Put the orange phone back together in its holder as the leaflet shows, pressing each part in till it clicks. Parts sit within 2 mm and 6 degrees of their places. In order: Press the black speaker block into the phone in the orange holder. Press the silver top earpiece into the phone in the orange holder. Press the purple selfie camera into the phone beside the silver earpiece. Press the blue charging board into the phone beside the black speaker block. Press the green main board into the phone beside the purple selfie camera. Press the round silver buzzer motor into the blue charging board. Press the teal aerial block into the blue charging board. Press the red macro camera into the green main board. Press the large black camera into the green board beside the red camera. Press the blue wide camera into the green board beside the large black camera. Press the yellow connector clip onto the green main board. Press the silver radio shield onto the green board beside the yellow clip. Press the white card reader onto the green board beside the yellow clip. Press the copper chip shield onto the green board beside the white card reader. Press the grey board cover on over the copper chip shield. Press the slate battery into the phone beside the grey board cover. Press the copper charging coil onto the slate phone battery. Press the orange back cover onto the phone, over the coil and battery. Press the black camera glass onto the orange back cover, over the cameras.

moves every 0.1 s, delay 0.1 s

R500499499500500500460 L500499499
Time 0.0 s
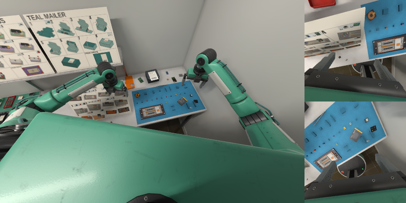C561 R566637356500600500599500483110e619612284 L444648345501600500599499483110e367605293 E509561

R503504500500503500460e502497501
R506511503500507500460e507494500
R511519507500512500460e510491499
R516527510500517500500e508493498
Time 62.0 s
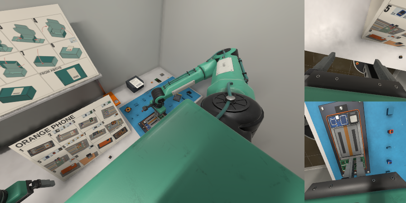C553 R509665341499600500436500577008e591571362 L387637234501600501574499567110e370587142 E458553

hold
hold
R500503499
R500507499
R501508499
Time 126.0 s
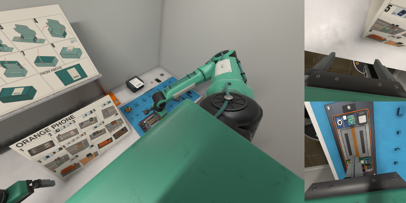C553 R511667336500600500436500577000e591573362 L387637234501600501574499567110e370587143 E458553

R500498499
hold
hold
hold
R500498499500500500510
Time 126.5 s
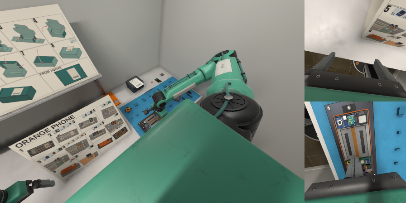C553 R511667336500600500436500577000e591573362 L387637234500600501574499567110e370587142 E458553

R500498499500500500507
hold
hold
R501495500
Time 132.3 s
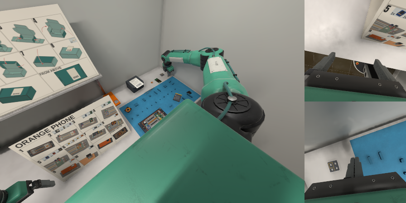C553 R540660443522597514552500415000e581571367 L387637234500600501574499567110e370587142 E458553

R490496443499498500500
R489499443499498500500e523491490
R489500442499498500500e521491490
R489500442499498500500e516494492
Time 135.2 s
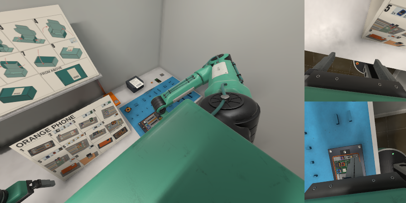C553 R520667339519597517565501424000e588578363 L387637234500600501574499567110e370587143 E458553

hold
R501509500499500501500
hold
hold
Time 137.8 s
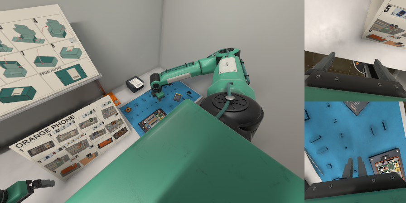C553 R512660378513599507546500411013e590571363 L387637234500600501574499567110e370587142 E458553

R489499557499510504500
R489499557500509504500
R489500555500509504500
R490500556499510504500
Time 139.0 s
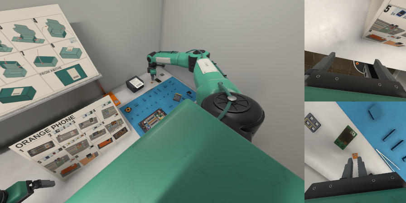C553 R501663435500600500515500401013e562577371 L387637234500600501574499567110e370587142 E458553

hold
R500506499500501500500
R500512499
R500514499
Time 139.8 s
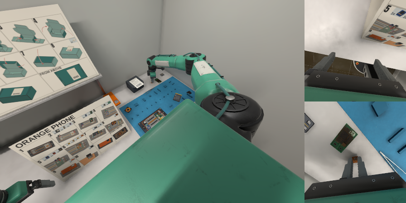C553 R500671435500600500514500401013e559582371 L387637234500600501574499567110e370587142 E458553

hold
hold
hold
R501499499500500500486
hold
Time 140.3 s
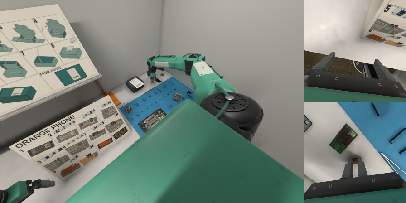C553 R501672435500600500514500401013e559582371 L387637234500600501574499567110e370587142 E458553

hold
R500499499
R500494499
R500486499
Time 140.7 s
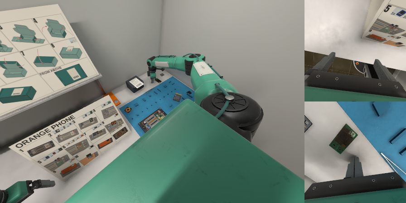C553 R501672435500600500514500401000e559582370 L387637234500600501574499567110e370587142 E458553

R501479494500494500500
R503474484500483500500
R504477475500473500500e523485499
R505485469500467500500e524487497
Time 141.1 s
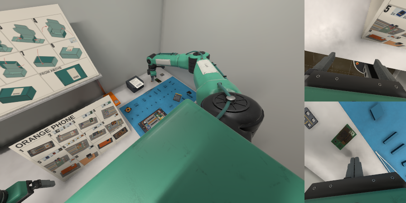C553 R501664431500600500526500403000e565578370 L387637234501600501574499567110e370587142 E458553

R505493466500464500500e522492496
R506497465499462500500e520494495
R505498466499462500500
R505499466499463500500
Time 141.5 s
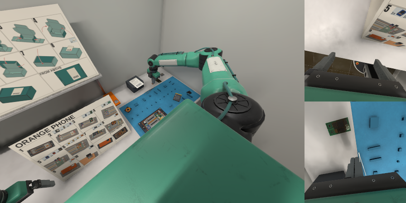C553 R503660416500600500577500436000e578572368 L387637234500600501574499567110e370587142 E458553

R506500465500463500500
R506500465500462500500
R505499466499463500500
R505499466499463500500e511494496
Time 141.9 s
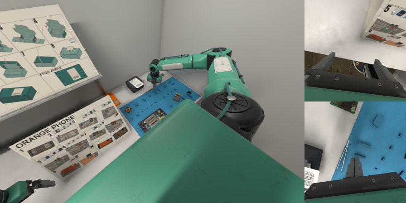C553 R505660401500600501599500489000e586571365 L387637234501600501574499567110e370587142 E458553

R505500466500463500500
R505499466500463500500
R506499466499463499500
R506499466499463500500
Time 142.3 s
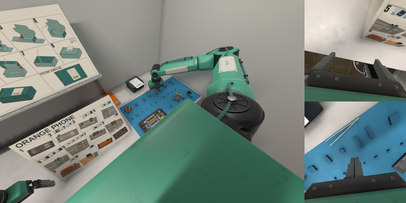C553 R508660386500600501589500545000e592569362 L387637234501600501574499567110e370587142 E458553

R505500466500463500500
R505500465500462500500
R506499465499462500500
R506499466500463500500e504495498
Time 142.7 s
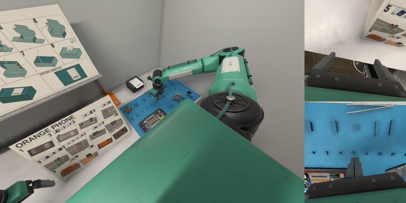C553 R510660371500600500550500587000e596568360 L387637234501600501574499567110e370587142 E458553

R505499466500463500500
R505499466499463500500
R506500465499463500500
R505500466500463500500
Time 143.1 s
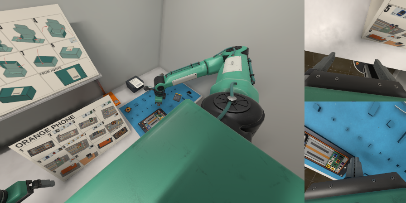C553 R512660356499600500495500600000e598567359 L387637234501600501574499567110e370587142 E458553

R505502467500464500500
R505504469500467500500
R504507476499474500500
R503510485499484500500
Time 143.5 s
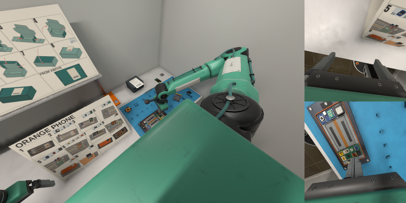C553 R514661344499600500449500586000e598568359 L387637234501600501574499567110e370587142 E458553

R502509492500492500500
hold
hold
R500499499
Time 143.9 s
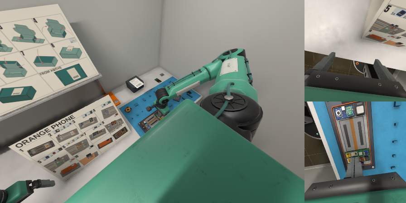C553 R515664340500600500436500577000e597570359 L387637234501600501574499567110e370587142 E458553

hold
R501501499
R501505499
R501508499500499500500
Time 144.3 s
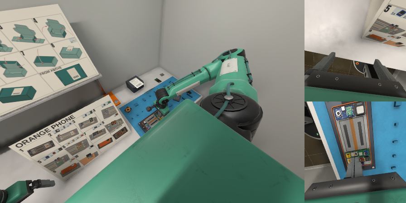C553 R515665339500600500436500577000e597570359 L387637234501600501574499567110e370587142 E458553

R501508500
R501508500
R500509499
R500510499
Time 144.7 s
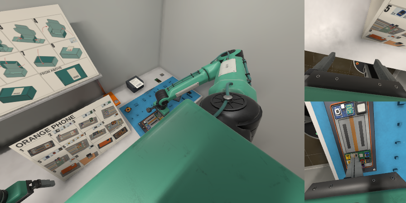C553 R514667340500600500436500577000e596571360 L387637234500600501574499567110e370587143 E458553

hold
hold
hold
hold
R500505499
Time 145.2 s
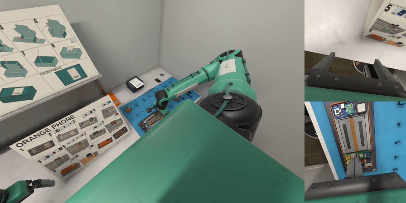C553 R514667340500600500436500577000e595571360 L387637234501600501574499567110e370587143 E458553

R500500499e499496502
R500499499e500497501
R500498499e500499500
hold
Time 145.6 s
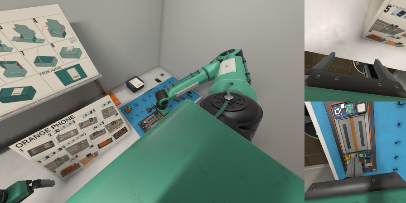C553 R515667339500600499436500577000e595571360 L387637234501600501574499567110e370587142 E458553

hold
hold
R500498499500500501510
R500498499500500501507
hold
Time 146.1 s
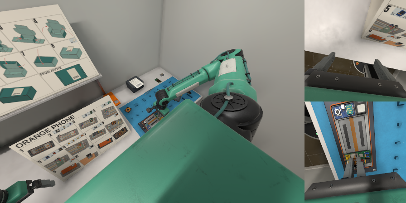C553 R515667339499600499436500577008e596571360 L387637234500600501574499567110e370587142 E458553

hold
R500495500
R500487501500501500500
R502484511500505500500
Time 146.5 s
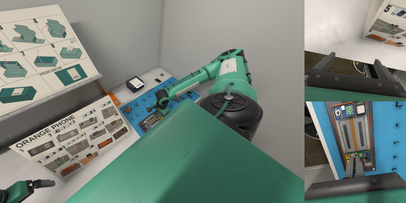C553 R514666339499600499436500577004e596570359 L387637234501600501574499567110e370587142 E458553

R503487528499511501500
R504492543499517502540
R505496552499521503540
R505498557498522503540
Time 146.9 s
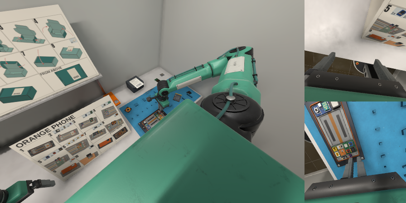C553 R515661354497600499452500588021e601566357 L387637234501600501574499567110e370587142 E458553

R505499558499522503532
R505499558500523504500
R505499558500523504500
R505499558500522504500
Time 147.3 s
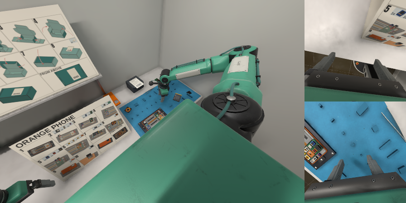C553 R518661383490600498490501599064e602565356 L387637234500600501574499567110e370587142 E458553

R504499558501522504500e489499508
R505500557501523503500e485501510
R505499558501523503500
R506499558501523503500
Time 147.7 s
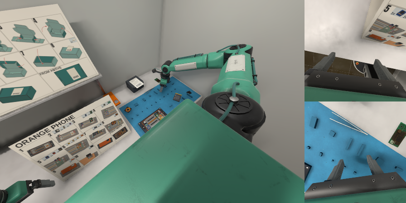C553 R520661409485599503524501597064e597565360 L387637234500600501574499567110e370587142 E458553

R506499559502522503500
R505499558503522503500
R505499559503523503500
R505500558503522503500
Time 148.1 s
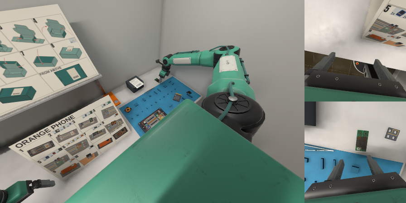C553 R522661433483598510552501585064e590568363 L387637234500600501574499567110e370587142 E458553

R506501558503522502500
R506504552503521502500e459513512
R504510542503517502500e457515511
R503513529503511501500
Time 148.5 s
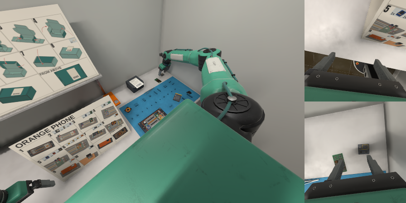C553 R524662457483597518577502564064e574574369 L387637234500600501574499567110e370587142 E458553

R502515513502505499500
R501511503501502499500
R500505499
hold
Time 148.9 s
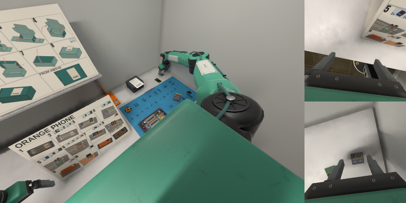C553 R525668463484597521582501557064e563579370 L387637234500600501574499567110e370587142 E458553

hold
R500499499
hold
hold
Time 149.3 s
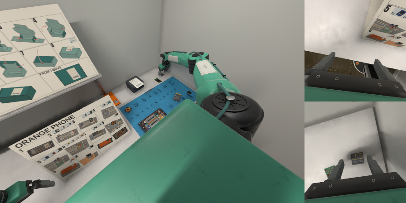C553 R525668463484597521582501558064e563580370 L387637234500600501574499567110e370587142 E458553

hold
hold
R500498498
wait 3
R500502499
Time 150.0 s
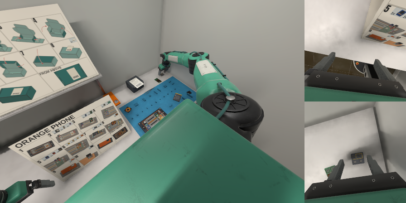C553 R525668463484597521582501558064e563579370 L387637234500600501574499567110e370587142 E458553

R500506499
R500507498
R500506499
R500503499
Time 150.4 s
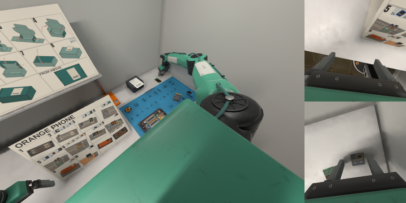C553 R525671463484596521582501558064e561582370 L387637234500600501574499567110e370587142 E458553

R500500498
R501499498
hold
hold
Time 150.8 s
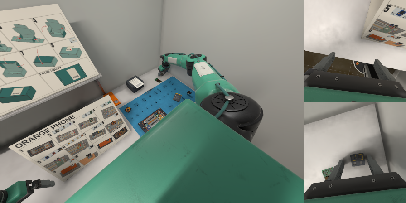C553 R525672463484596521582501558064e561582370 L387637234500600501574499567110e370587142 E458553

hold
R500499499500500500460
R501499499500500500460
R501498498500500500460
R500498498500500500463
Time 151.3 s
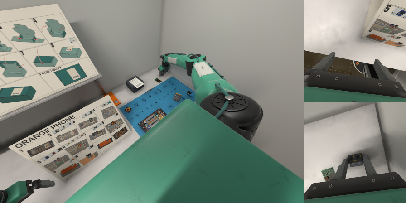C553 R525672463484597521582501558037e561582370 L387637234500600501574499567110e370587142 E458553

R500498499
hold
hold
hold
R500490498
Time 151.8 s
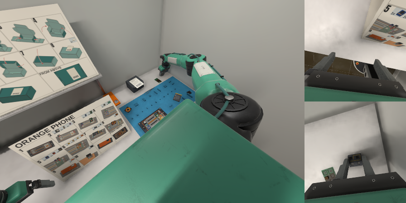C553 R525672463484597521582501558037e561582370 L387637234500600501574499567110e370587142 E458553

R500480496
R500474484
R498473469
R498480454500499501500
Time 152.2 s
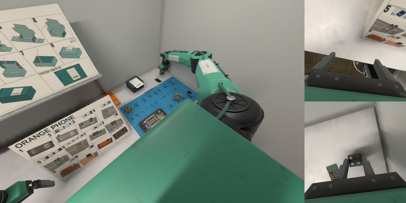C553 R524664459485597521582500558037e575574368 L387637234501600500574499567110e370587141 E458553

R496490442e545480486
R495496438499499500500e538483485
R495499438499498500500e532488485
R496500439
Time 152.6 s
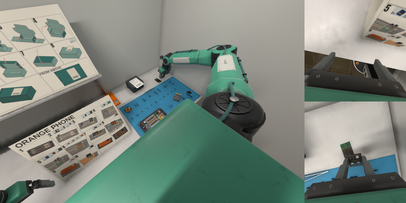C553 R523660438484596522581500559037e589567364 L387637234500600501574499567110e370587142 E458553

R496500437499499500500
R495499437499499500500
R495499439
R496500438499498500500
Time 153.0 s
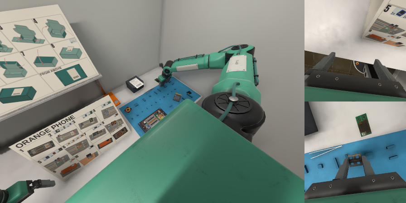C553 R521660411484596521580500560037e601564357 L387637234500600501574499567110e370587142 E458553

R496500439
R496500439500499500500
R496499439500499500500
R495499438
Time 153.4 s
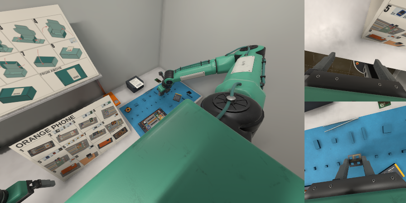C553 R519660381484596521579500562037e608563352 L387637234500600501574499567110e370587142 E458553

R495500439499499500500
R496500439499498500500
R497500441500498500500
R497502448e489508508
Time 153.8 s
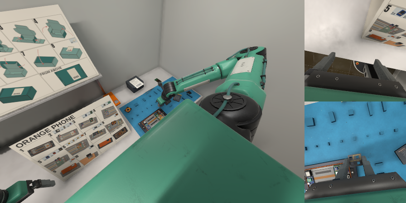C553 R516660354483596520577500563037e608565352 L387637234501600501574499567110e370587142 E458553

R497504457
R498507473
R500510484499499500500
R500506493
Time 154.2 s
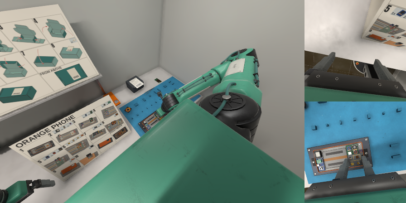C553 R515662338483596520577500564037e604569355 L387637234501600501574499567110e370587142 E458553

hold
hold
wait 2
R501500500
hold
